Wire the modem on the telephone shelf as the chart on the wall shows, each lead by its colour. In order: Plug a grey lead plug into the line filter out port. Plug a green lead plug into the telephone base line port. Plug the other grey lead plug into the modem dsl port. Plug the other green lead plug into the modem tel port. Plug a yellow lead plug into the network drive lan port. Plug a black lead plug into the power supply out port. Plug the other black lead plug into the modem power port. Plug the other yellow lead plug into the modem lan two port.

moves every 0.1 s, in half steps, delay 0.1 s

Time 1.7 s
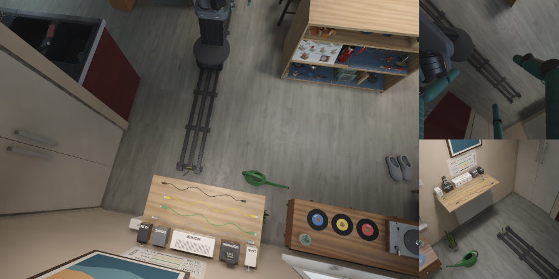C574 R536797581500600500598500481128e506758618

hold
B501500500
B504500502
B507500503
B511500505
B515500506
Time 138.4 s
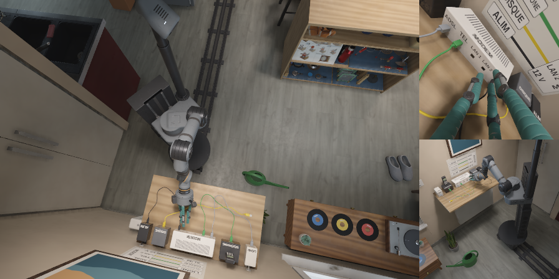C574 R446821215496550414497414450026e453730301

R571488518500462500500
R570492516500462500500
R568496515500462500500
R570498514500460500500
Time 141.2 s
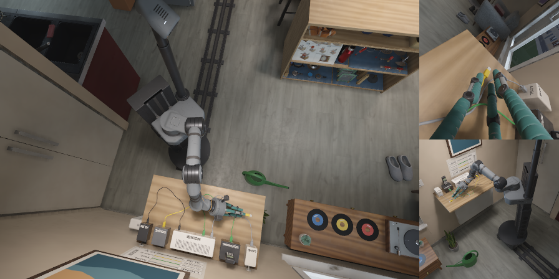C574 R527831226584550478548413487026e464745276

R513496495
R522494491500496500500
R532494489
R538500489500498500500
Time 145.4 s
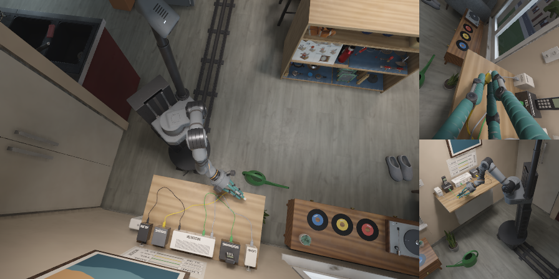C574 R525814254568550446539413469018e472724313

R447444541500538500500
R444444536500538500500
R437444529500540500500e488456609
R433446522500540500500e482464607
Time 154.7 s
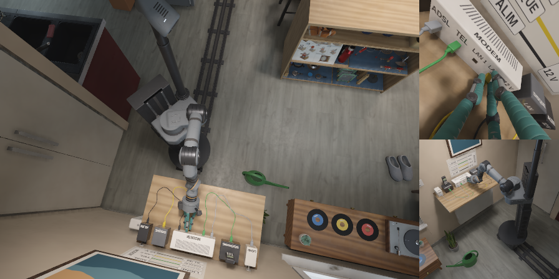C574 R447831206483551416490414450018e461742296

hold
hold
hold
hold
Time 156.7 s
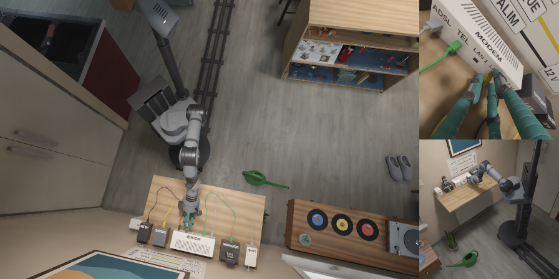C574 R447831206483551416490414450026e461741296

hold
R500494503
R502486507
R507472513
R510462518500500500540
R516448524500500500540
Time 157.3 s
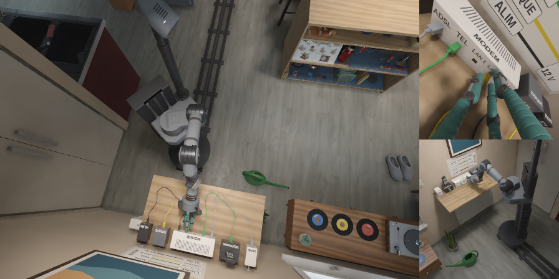C574 R448828207483551416490414450026e461738298

R522438526500500500540
R529430527500500500540
R533430529500498500540
R535436527499498501532e520456552
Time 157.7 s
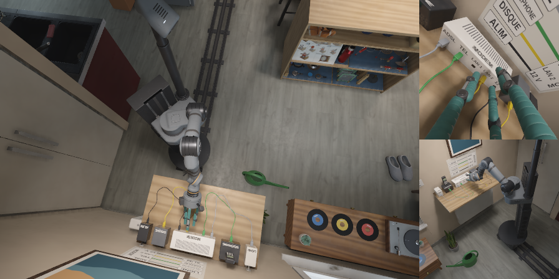C574 R452815213484551416490414450048e464728307

R532444522e520464546
R530454518e517472541
R526458513e514474532
R520468514e511478527
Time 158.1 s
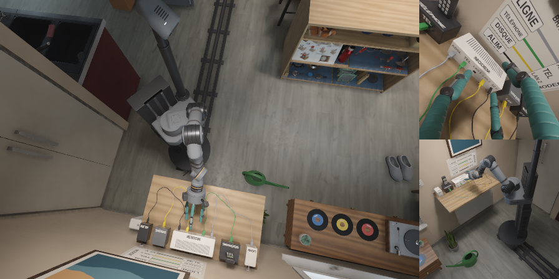C574 R459803218484551415491414450080e468719317

R517476511e509482520
R513482507
R507490504500498500500
hold
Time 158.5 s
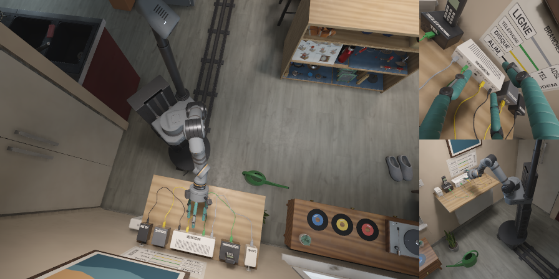C574 R463797221484550415491414450080e470715322

R500498500
hold
hold
hold
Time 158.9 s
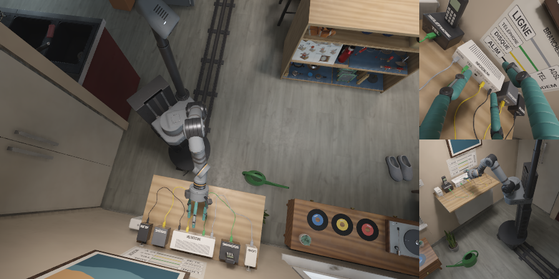C574 R463797221485550415491414450080e470715322

hold
hold
hold
hold
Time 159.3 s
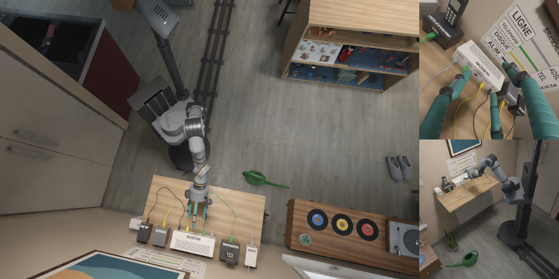C574 R463797221485550415491414450080e470715322

hold
hold
hold
hold
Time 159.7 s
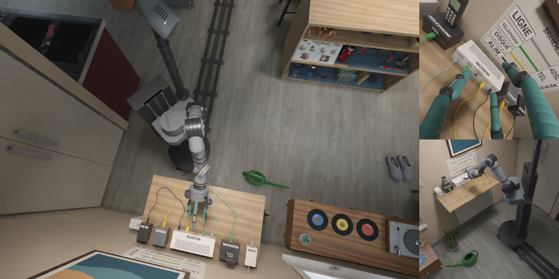C574 R463797221485550415491414450080e470715322

done
